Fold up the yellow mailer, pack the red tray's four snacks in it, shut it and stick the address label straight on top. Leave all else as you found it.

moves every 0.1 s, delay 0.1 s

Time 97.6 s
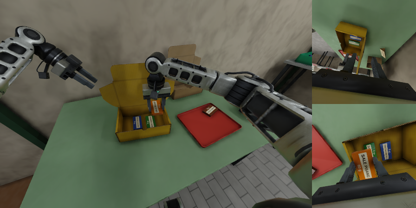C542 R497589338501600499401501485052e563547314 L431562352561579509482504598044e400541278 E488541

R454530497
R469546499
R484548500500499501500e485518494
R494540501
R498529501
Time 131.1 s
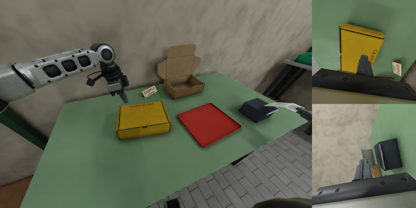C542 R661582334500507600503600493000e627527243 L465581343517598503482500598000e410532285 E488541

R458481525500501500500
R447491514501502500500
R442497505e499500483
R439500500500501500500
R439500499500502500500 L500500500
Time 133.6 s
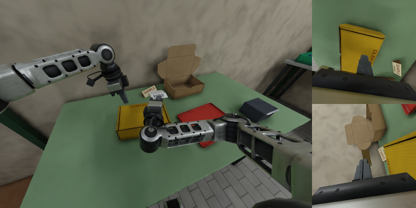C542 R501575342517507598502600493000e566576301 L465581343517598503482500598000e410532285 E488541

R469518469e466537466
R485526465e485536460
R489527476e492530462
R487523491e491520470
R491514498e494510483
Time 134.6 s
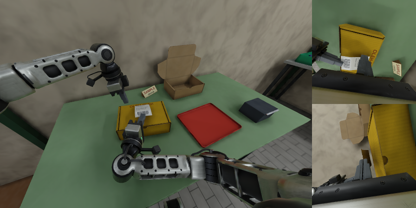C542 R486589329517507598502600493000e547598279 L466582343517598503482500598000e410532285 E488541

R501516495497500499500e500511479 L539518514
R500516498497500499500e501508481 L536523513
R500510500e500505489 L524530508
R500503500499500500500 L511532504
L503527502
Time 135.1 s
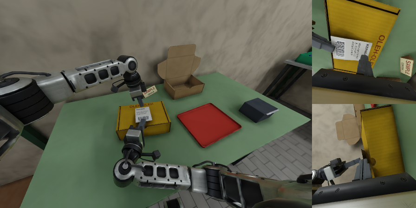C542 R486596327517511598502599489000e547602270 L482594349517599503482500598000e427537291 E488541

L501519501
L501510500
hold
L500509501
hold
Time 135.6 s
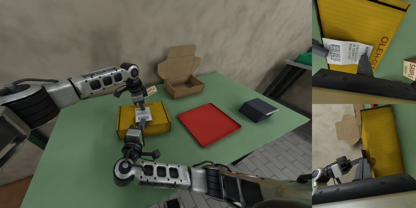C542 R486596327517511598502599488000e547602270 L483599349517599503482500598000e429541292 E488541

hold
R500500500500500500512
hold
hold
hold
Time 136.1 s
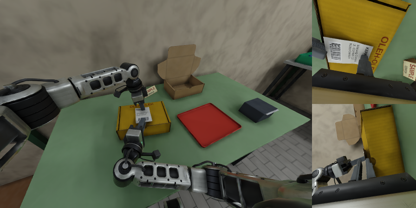C542 R486595327517511598502599488012e547602270 L483599350517599503482500598000e429541292 E488541

R499500496
R498499487e497505484
R503496479e501510472
R516490479e511510471
R527486485 L500503501
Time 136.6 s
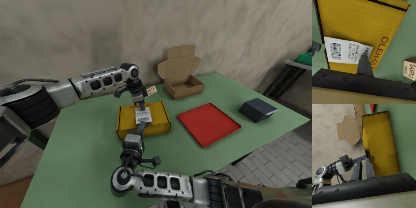C542 R487594320517511598502599488012e547604264 L483599350517599503482500598000e429541292 E488541

R534485493 L500494499
R533487498500500500500e528501492 L502488490e489490498
R528489498e523500492 L505489475e480490495
R518492498 L504501473
R507497500 L502516485
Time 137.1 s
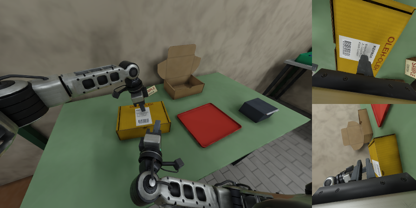C542 R503587316517512598502599488012e560606257 L484596342517598503482500598000e424538291 E488541

L501519495
L500510499
L500502499
L500493498
L502487488
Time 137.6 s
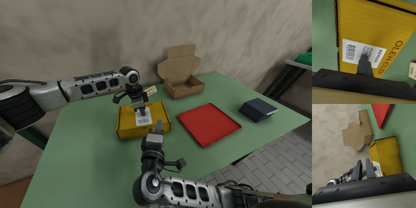C542 R504586316517512598502599488012e562606256 L485599340517599503481500598000e422540289 E488541

L505489475
L505502474
L503516485e494505497
L501519495e499506499
L500510500
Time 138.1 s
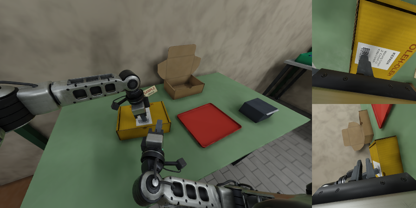C542 R504586316517511598502599488012e562606256 L486600330517598503482500598000e418540288 E488541

L500502500
L500492500
L498479500
L494469499
L494475499
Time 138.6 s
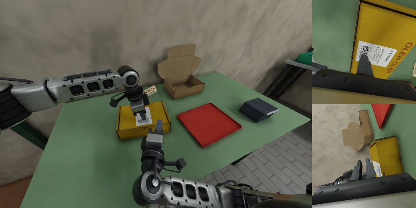C542 R504586316517512598502599488012e561606256 L486594330517598503482500598000e417537288 E488541

L497489500
hold
hold
R514499503500497500540 L482495493500500500540
R528498506500494500540 L464489487500500500540e467493484
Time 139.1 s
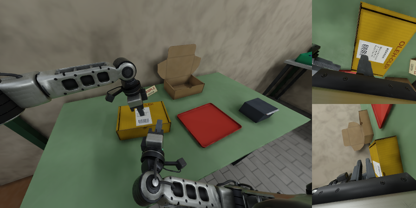C542 R504586316516512598502599488012e561606256 L484589330517598503482500598000e415535287 E488541

R535496506500493500540 L456485484500500500540e462490478
R536496507500492500500 L455485482500500500520e460492473
R536497507500492500500 L454486482e463495471
R533497506500493500500 L455486484e468494471
R527497505500495500500 L463488486
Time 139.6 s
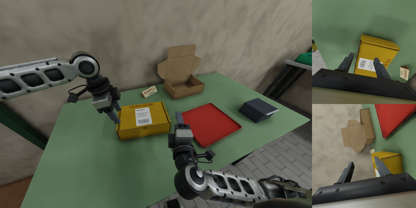C542 R524585320502512599504599488060e589596257 L459581321517598504481500598060e395531275 E488541

R520498504500496500500 L472491489
R511500502 L484496494
R504500501
hold
hold
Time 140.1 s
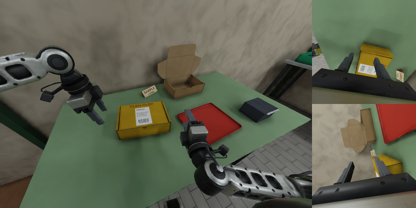C542 R531583321497512599505599488060e604586257 L449578317517598503481500598060e387529266 E488541

hold
hold
hold
hold
hold
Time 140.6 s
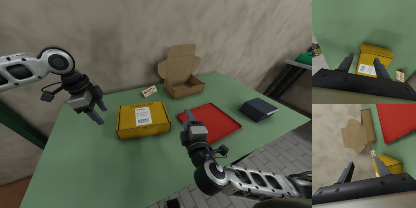C542 R531583321497512599505599488060e603586257 L449578317517598503481500598060e387529266 E488541

hold
hold
hold
hold
hold
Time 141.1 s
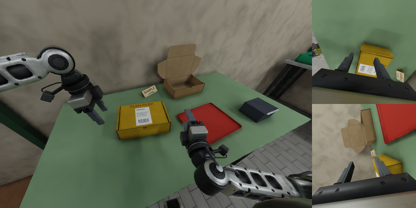C542 R531583321497512599505599488060e603586257 L449578317517598503481500598060e387529266 E488541

done
